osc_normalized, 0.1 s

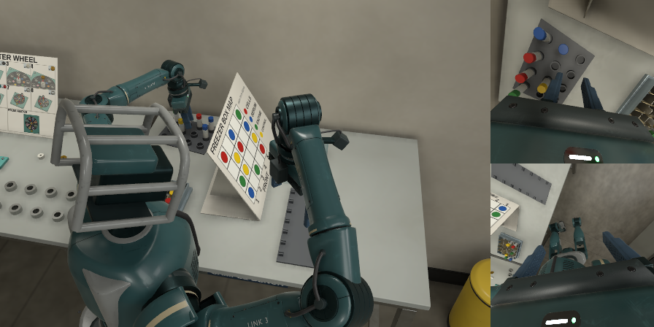R 328 -129 447, 0 0 -100, 0 -100 0, 110. L 393 630 107, 13 -9 -99, -52 -85 1, 37. Base. Camera -34 -644 1122, 33 66 -68, 88 -47 -2

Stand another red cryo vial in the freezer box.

[0.000, 0.000, 0.000, 0.000, 0.000, 0.000, -1.00, 0.078, 0.088, -0.009, -0.006, -0.022, 0.111, 0.33, 0.000, 0.000, 0.000]
